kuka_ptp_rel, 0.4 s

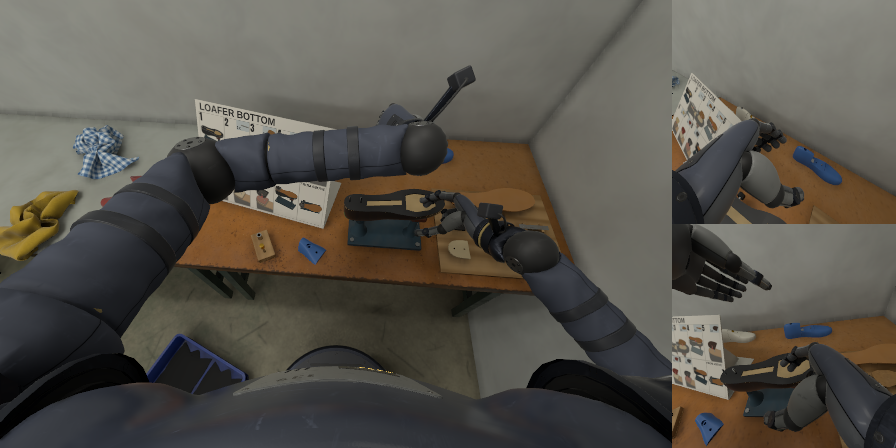R joints -14 47 -10 127 33 -41 70, 449 -195 222, 22 69 -69, 95 -30 0, 70, tips 15 4 125, 24 89 126, 6 89 125, -10 40 66, -21 40 59. L joints 71 -2 -84 90 13 -90 145, 586 -159 352, 50 -55 -66, -74 -67 0, 70, tips 15 -4 124, 21 -89 125, 4 -89 125, -12 -90 122, -27 -92 108. Torso joints 810. Base. Camera 118 0 745, 51 1 -86, 1 -100 0

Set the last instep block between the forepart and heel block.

R: PTP_REL {A1 -7.92, A2 -17.22, A3 -5.31, A4 5.02, A5 -23.22, A6 -6.29, A7 1.11}
R: GRIP(70.1)
L: PTP_REL {A1 0.00, A2 -0.04, A3 0.00, A4 -0.11, A5 0.01, A6 0.06, A7 -0.02}
L: GRIP(70.7)
